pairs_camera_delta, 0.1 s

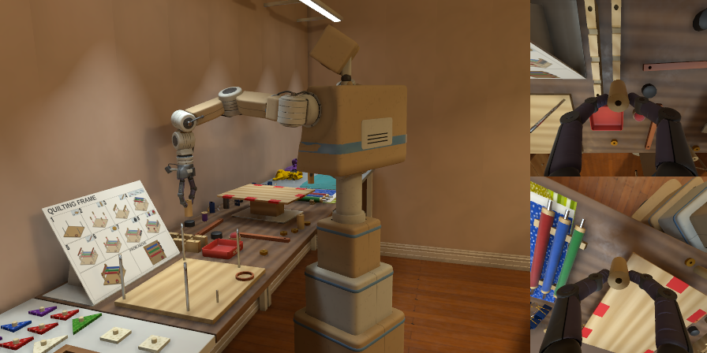R 218 -18 2068, 3 98 18, -4 18 -98, 23, tips 0 -20 145, 0 20 146. L -289 97 1627, 4 98 19, 33 -19 92, 23, tips 0 20 145, 0 -20 146. Base. Camera 548, -3 -98 -18

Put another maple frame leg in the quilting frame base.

R: position x=+0 y=+0 z=+0 rotation rx=+0.0 ry=+0.0 rz=+0.0 grip=-15 thumb thumb_x=+0 thumb_y=+12 thumb_z=-5 index index_x=+0 index_y=-18 index_z=-6 | L: position x=-10 y=-5 z=-24 rotation rx=+0.6 ry=+19.2 rz=+3.5 grip=-15 thumb thumb_x=+0 thumb_y=-12 thumb_z=-5 index index_x=+0 index_y=+18 index_z=-6
